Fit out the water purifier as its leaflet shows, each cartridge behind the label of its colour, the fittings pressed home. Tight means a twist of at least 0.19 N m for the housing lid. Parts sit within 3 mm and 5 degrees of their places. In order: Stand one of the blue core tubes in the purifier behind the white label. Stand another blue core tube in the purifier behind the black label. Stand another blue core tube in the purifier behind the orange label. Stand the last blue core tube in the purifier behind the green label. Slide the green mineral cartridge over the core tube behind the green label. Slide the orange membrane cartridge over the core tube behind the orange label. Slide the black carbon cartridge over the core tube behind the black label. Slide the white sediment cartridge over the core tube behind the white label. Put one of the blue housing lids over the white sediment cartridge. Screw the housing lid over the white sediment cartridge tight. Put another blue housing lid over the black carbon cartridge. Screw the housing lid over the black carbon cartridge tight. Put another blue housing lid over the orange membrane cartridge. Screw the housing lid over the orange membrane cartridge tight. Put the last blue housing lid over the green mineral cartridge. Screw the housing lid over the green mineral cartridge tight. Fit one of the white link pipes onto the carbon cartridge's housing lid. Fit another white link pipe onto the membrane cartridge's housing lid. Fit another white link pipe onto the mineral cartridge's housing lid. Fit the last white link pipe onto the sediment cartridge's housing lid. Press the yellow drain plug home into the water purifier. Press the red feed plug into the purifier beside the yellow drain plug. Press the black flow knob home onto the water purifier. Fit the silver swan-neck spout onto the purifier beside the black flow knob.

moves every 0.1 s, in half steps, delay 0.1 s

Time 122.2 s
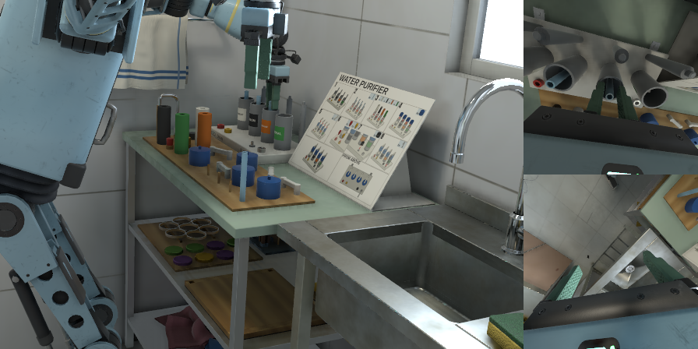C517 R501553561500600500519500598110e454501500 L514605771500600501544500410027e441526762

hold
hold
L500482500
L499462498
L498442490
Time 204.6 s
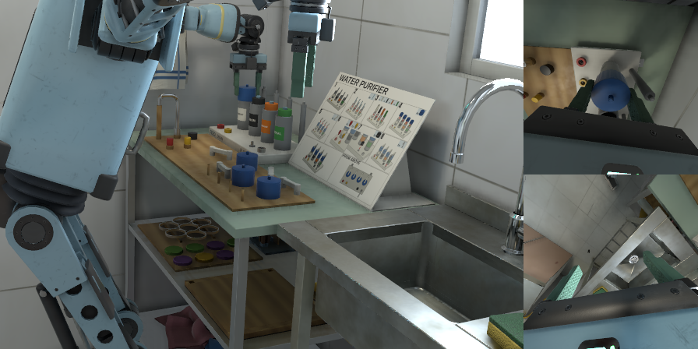C517 R520553547500600500519500598110e473502486 L495603810500600500600500508058e437540759

L500500500501608502500
L500500500503608501500
L500500500503608501500
L502500499503608501500
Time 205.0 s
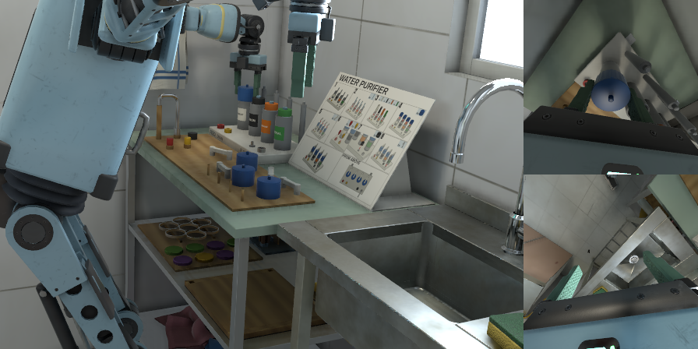C517 R520553547500600500519500598110e473502486 L494603810500600499574500433058e437540759

L502500499503610501500
L502500499503610501500e500492500
L502500499503608501500
L502500499503608501500
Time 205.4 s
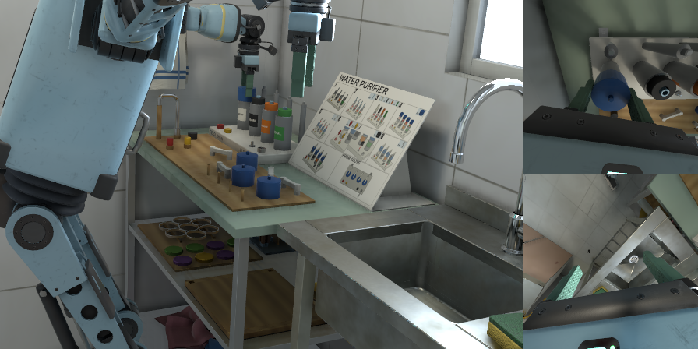C517 R520553547500600500519500598110e473502486 L494603810499600499502499400058e438539759

L502500499503610501500
L502500499504608499500
L502500499502608499500
L502500499502610499500
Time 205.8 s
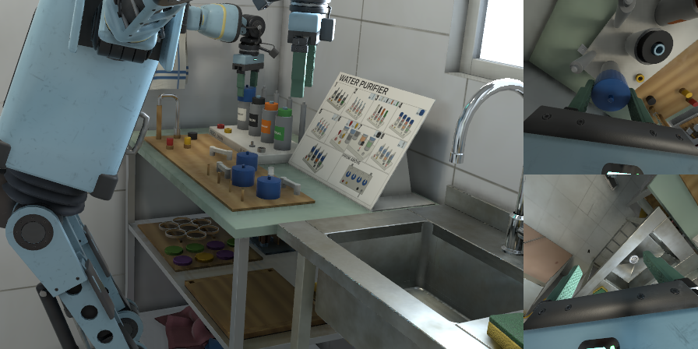C517 R520553547500600500519500598110e473502486 L494603810498600500429498430058e438540759

L502500499502610499500
L502500499502608499500
L502500499502608499500
L502500499502608499500
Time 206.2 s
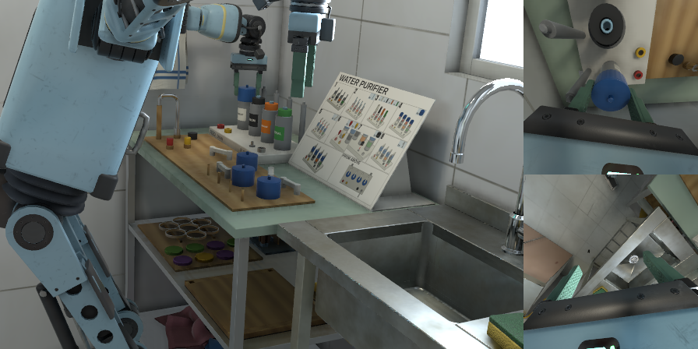C517 R520553547500600500519500598110e473502486 L494604810498600501400498504058e438540759

L501500497502602499500
L501500497501564497500
hold
L501500497501504497500
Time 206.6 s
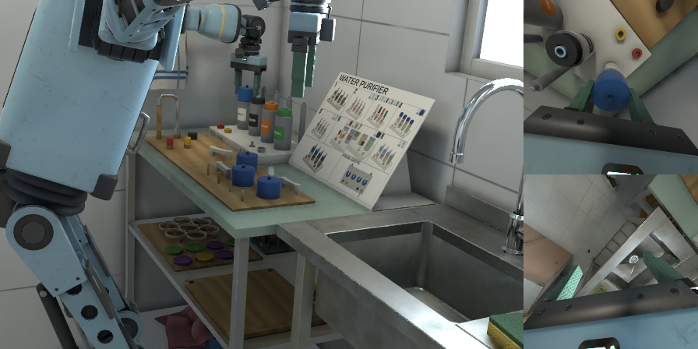C517 R520553547500600500519500598110e473502486 L495604810499600501419498559058e437540759

hold
hold
L501500497501498497518
hold
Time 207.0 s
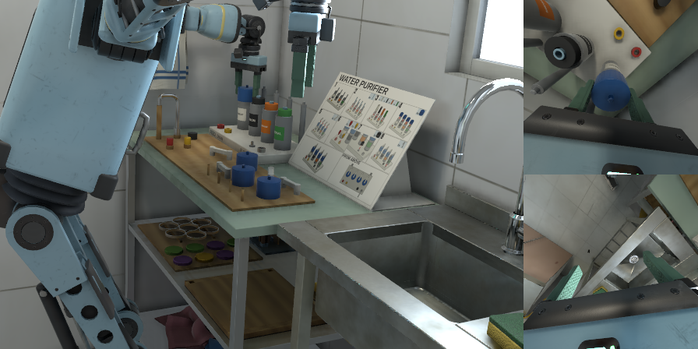C517 R520553547500600500519500598110e473502486 L495604810499600501420498559058e437540759

L500500500
L499500503500500500500
L501500502500492500500
L502500499500454500500
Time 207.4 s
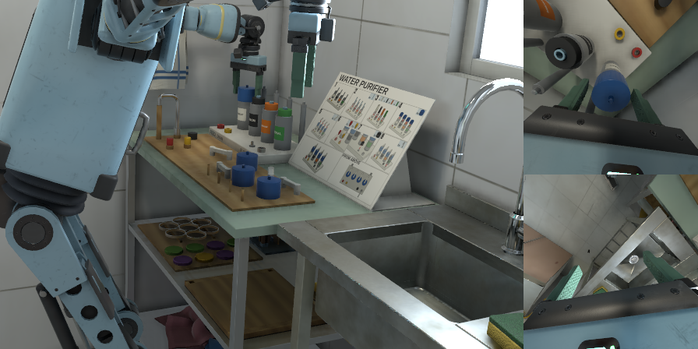C517 R520553547500600500519500598110e473502486 L495604810499600501419498559076e437540759

L500500500500414500500
L500500500499396498500
L500500500499392498500
L498500501500392500500
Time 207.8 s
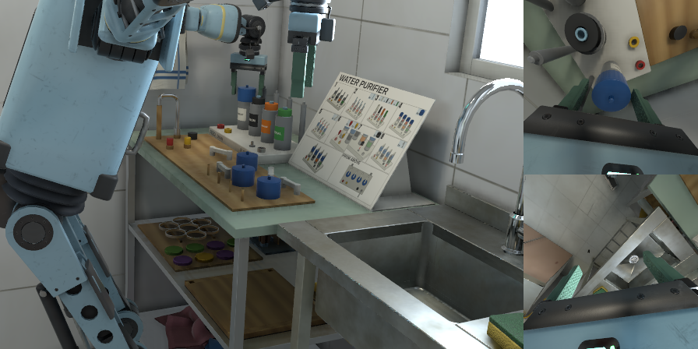C517 R520553547500600500519500598110e473502486 L495604810499600501400499499076e437540759

L500500500500392500500e502494499
L500500500500392500500
L500500500499392498500
L500500500499392498500
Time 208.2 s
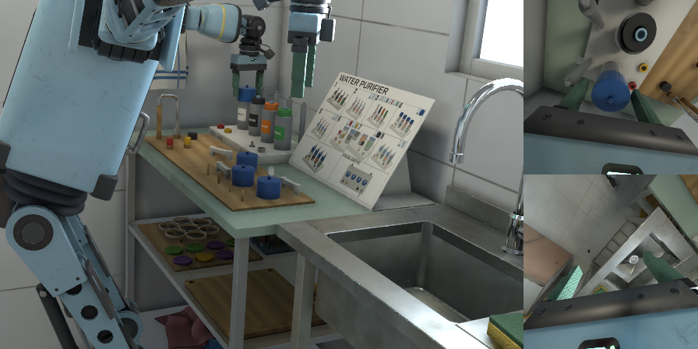C517 R520553547500600500519500598110e473502486 L495604810498600501432499427076e438540759

L500500500500392500500
L500500500500392500500
L500500500500392500500
L500500500500392500500
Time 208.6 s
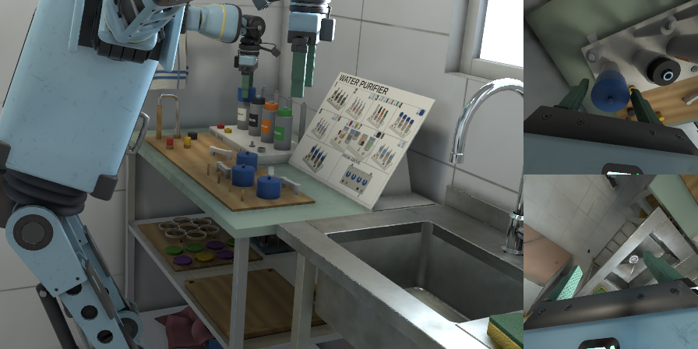C517 R520553547500600500519500598110e473502486 L495604810499600500507500400076e438540759

L501500497500392500500
L500500500499392498500
L498500501499392498500
L500500500500392500500
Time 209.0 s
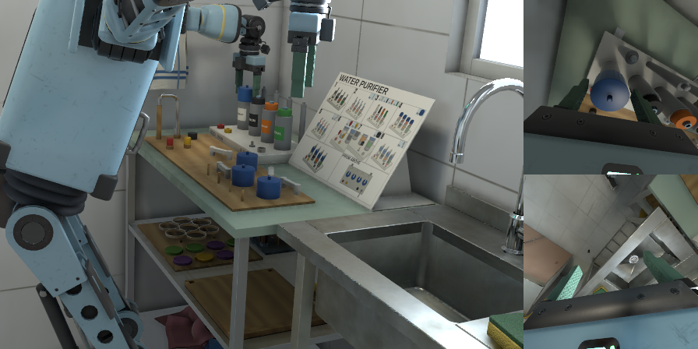C517 R520553547500600500519500598110e473502486 L495604810500600500577500437076e437540759

L502500499500392500500
L502500499500392500500
L498500501500392500500e496492501
L500500500500392500500
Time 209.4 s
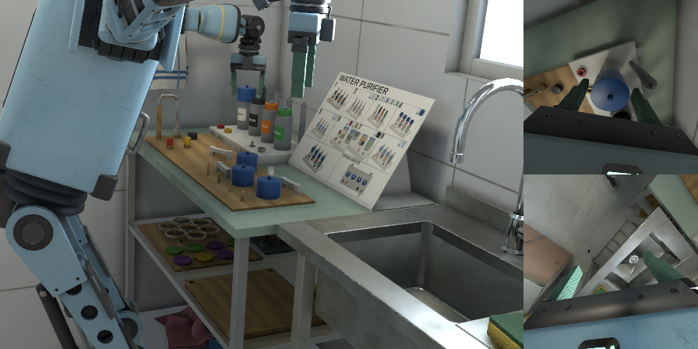C517 R520553547500600500519500598110e473502486 L495604810500600500599500513076e437540759

L500500500499398498471
L500500500499436498500
L498500501500478500500
L500500500
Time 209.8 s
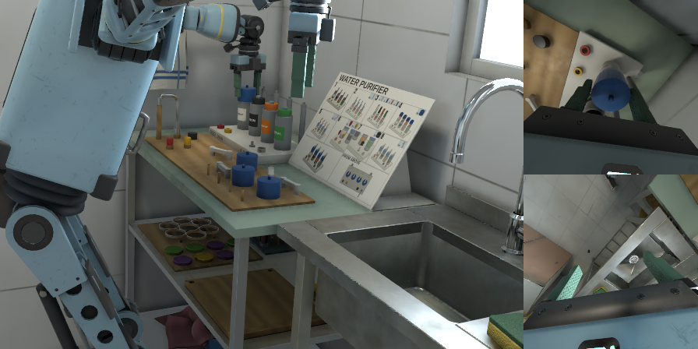C517 R520553547500600500519500598110e473502486 L495604810500600501575499566058e436539759

L500500500500508500500
L500500500500546500500
L500500500501586502500
L500500500501604502500
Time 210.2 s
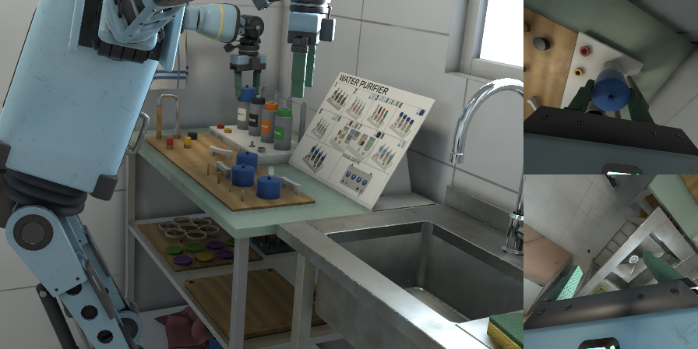C517 R520553547500600500519500598110e473502486 L495604810500600500589499547058e436540759

L500500500501608502500
L500500500501608502500
L500500500503608501500
L500500500503610501500
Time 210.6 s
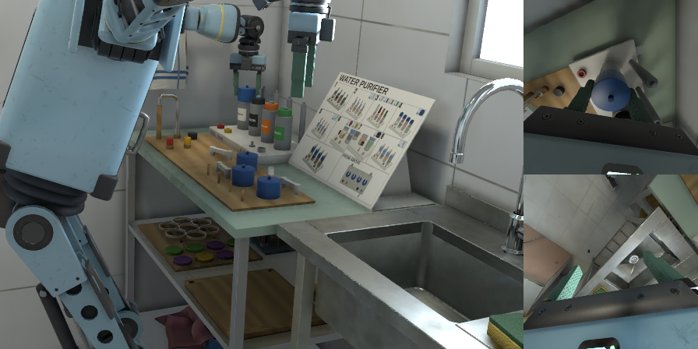C517 R520553547500600500519500598110e473502486 L494604810500600499595500468058e437540759

L500500500503610501500
L502500499503608501500
L502500499503608501500
L502500499503610501500
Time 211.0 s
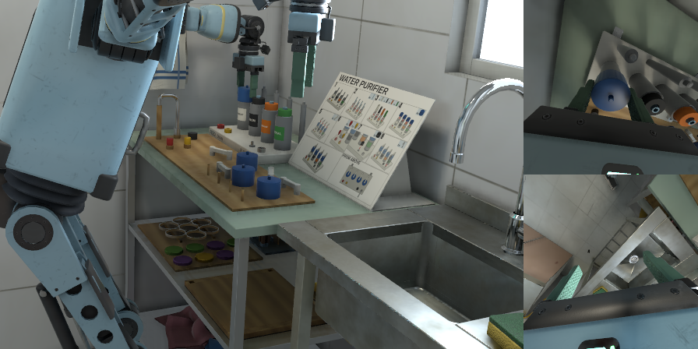C517 R520553547500600500519500598110e473502486 L494604810499600499542499409058e438540759

L502500499504610501500
L502500499504608501500
L502500499504608501500
L502500499504608499500
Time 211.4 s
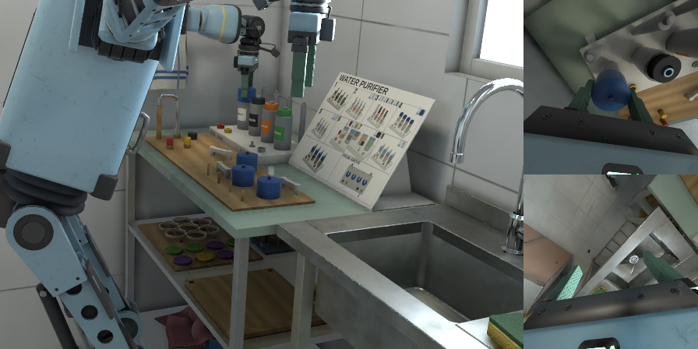C517 R520553547500600500519500598110e473502486 L494604810498600499462499407058e438540759

L502500499504608499500
L502500499504610499500
L502500499502610499500e492492501
L502500499502608499500
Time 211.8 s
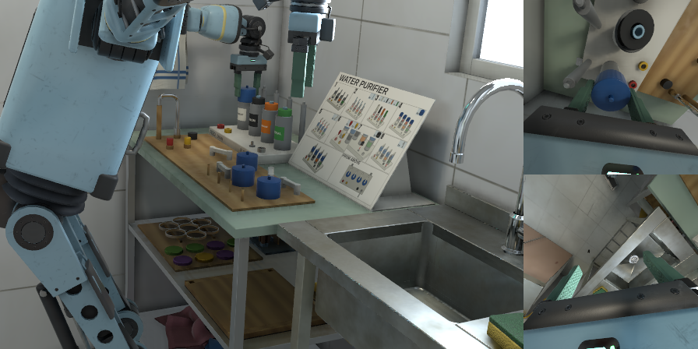C517 R520553547500600500519500598110e473502486 L494604810498600500407498464058e438540759

L502500499501608497500
L501500497501610497500
L501500497501602497500
L501500497499562498500
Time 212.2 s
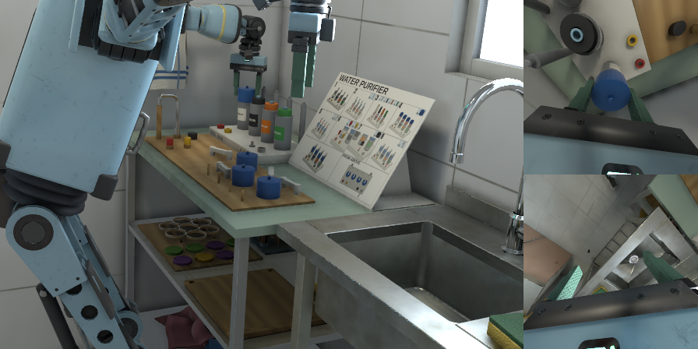C517 R520553547500600500519500598110e473502486 L495604810498600501410498543058e437540759

L501500497499522498500
hold
hold
L499500498499500498518
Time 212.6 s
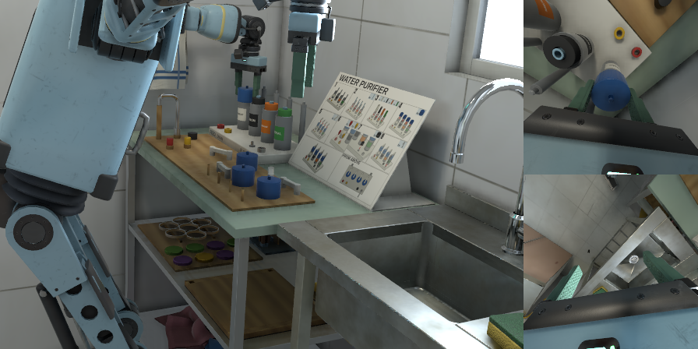C517 R520553547500600500519500598110e473502486 L495604810499600502419498559058e437540759

hold
hold
hold
L501500502500492500500
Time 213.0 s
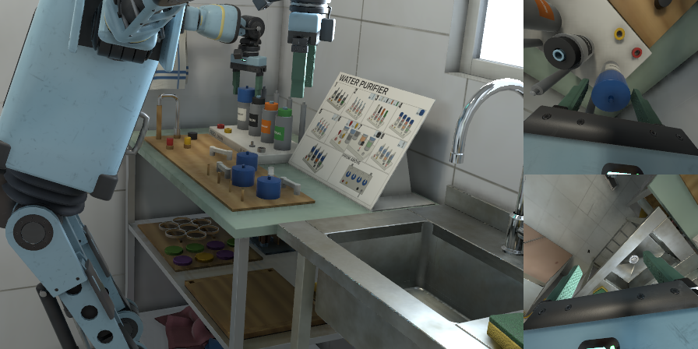C517 R520553547500600500519500598110e473502486 L494604810499600501419499559076e436540759

L500500500500454500500
L502500499500414500500
L500500500500396500500
L500500500500392500500
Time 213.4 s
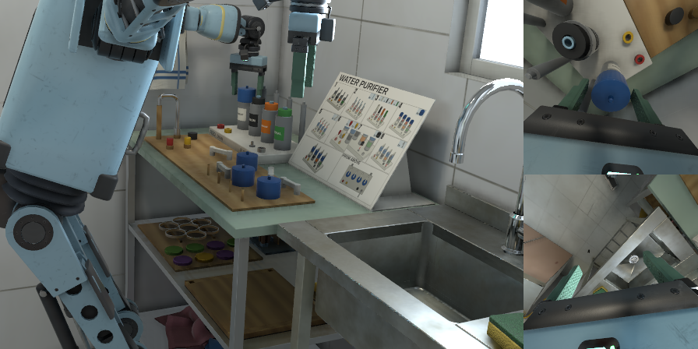C517 R520553547500600500519500598110e473502486 L495604810499600501402499520076e437540759

L500500500499392498500
L500500500499392498500
L500500500500392500500
L500500500500392500500
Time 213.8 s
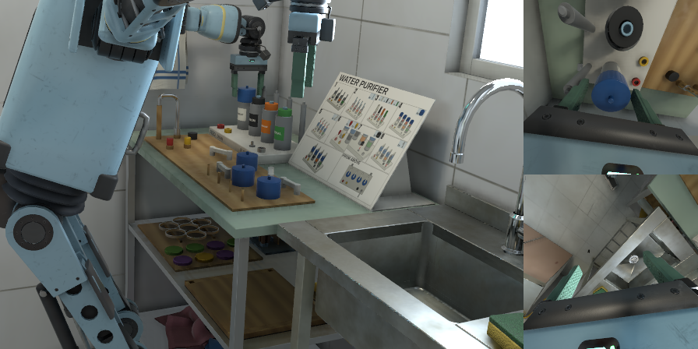C517 R520553547500600500519500598110e473502486 L495604810499600501419499442076e438540759

L499500498500392500500
L498500501500392500500
L500500500500392500500
L500500500499392498500e496494501
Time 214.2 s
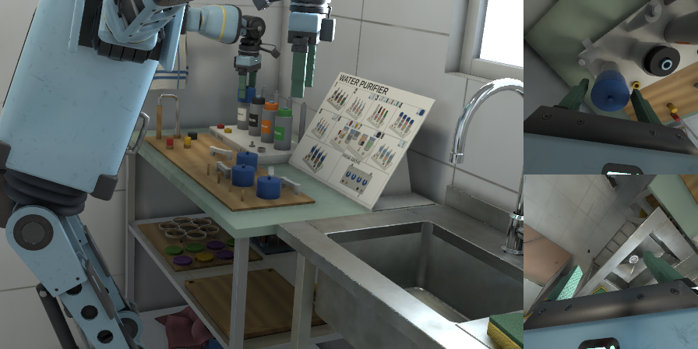C517 R520553547500600500519500598110e473502486 L495604810498600500486500401076e438541759

L500500500501392497500
L500500500500392500500
L502500499500392500500
L502500499500392500500
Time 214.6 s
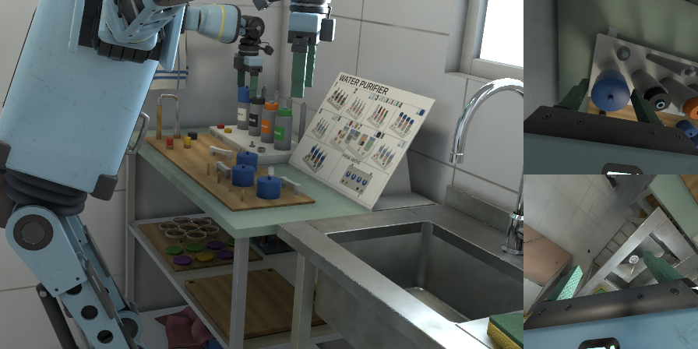C517 R520553547500600500519500598110e473502486 L495604810499600500563500422076e438540759

L500500500499392498500
L500500500499392498500
L500500500500392500500
L500500500500392500500
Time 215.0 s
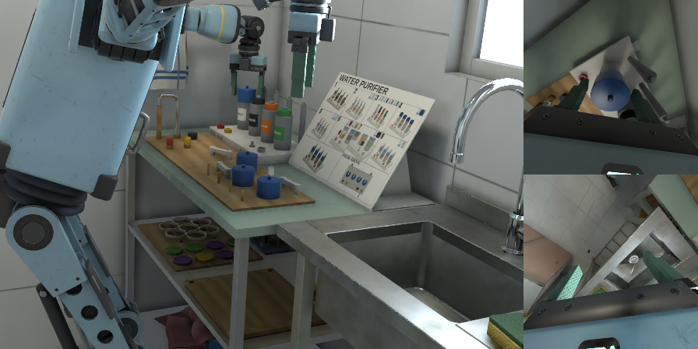C517 R520553547500600500519500598110e473502486 L495604810500600500600500492076e437540759

L500500500500392500500
L500500500500398500471
L500500500500436500500
hold
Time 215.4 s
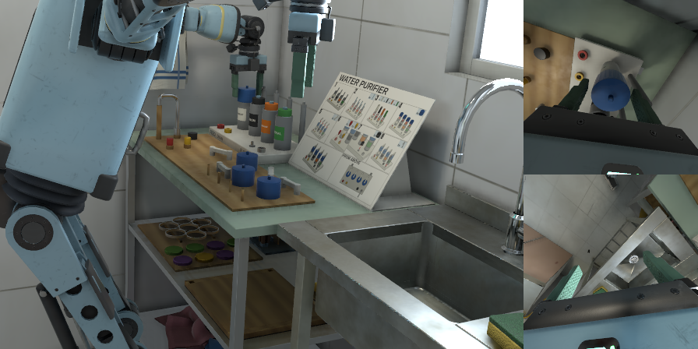C517 R520553547500600500519500598110e473502486 L495604810500600501578499563065e436540759

hold
L500500500500508500500
L500500500500544500500
L500500500500586500500
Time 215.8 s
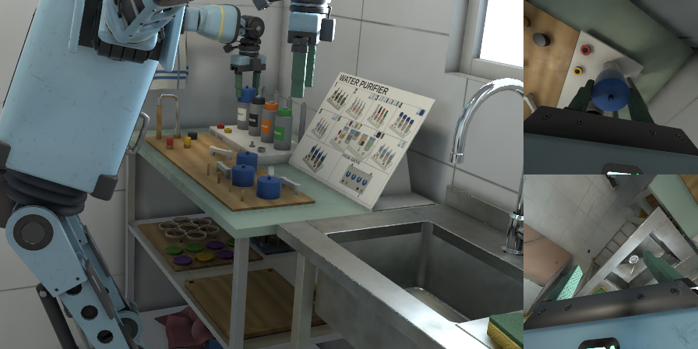C517 R520553547500600500519500598110e473502486 L495604810500600501579500561058e436540759

L500500500500606500500
L500500500500608500500
L500500500501608502500
L500500500501608502500e506494498
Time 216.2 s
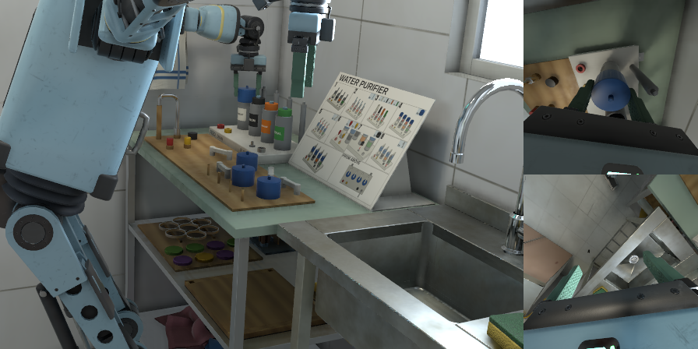C517 R520553547500600500519500598110e473502486 L495604810500600500599500488058e436541759

L500500500501608502500
L500500500501608502500
L502500499501608502500
L502500499503608501500
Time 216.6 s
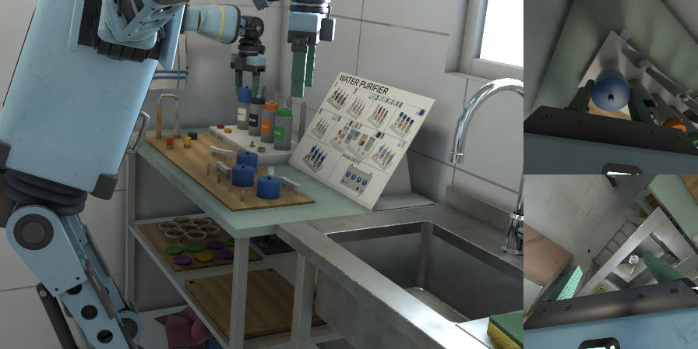C517 R520553547500600500519500598110e473502486 L494604810500600499559500419058e437540759

L502500499503610501500
L502500499503610501500
L502500499503608501500
L502500499503608501500
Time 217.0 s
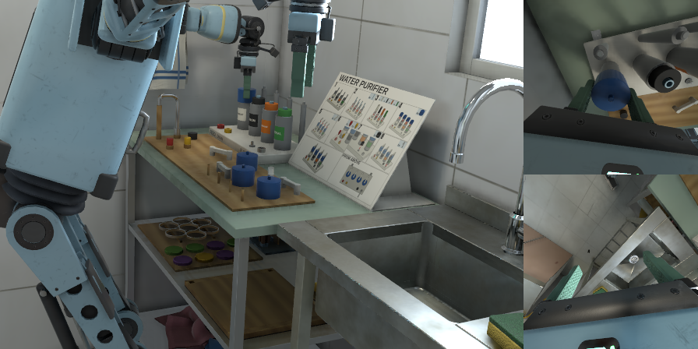C517 R520553547500600500519500598110e473502486 L494604810499600499482499402058e438540759

L502500499504608501500
L502500499504610501500
L502500499504610499500
L502500499502608499500
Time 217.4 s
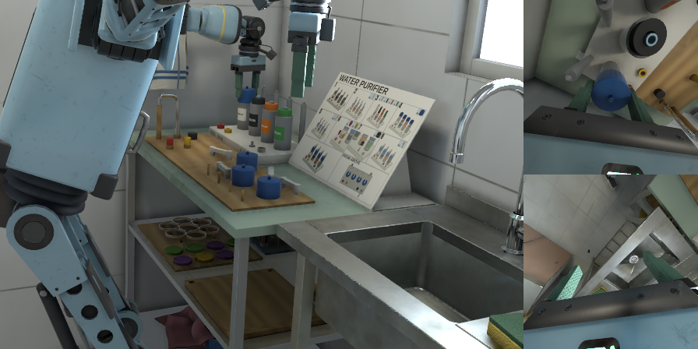C517 R520553547500600500519500598110e473502486 L494605810498600500416498446058e438540758

L502500499502608499500
L501500497502608499500
L501500497502608499500
L501500497502602499500
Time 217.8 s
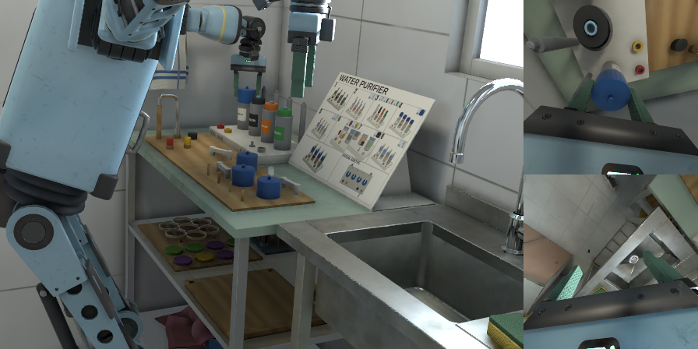C517 R520553547500600500519500598110e473502486 L495605810498600501403498523058e438541759

L501500497502566499500
L499502498500528500500
L500502500
hold
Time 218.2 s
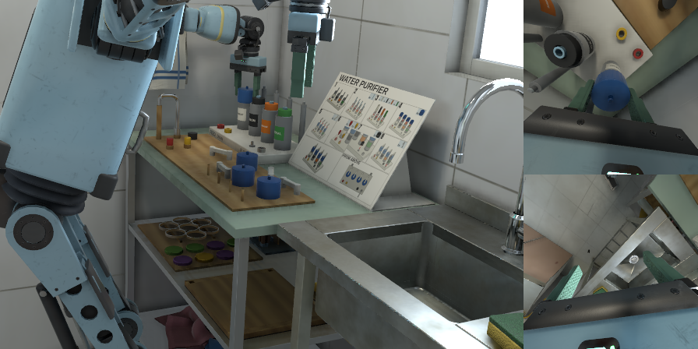C517 R520553547500600500519500598110e473502486 L495605810500600501417499555058e436541759

L502502499501510502518
hold
hold
hold
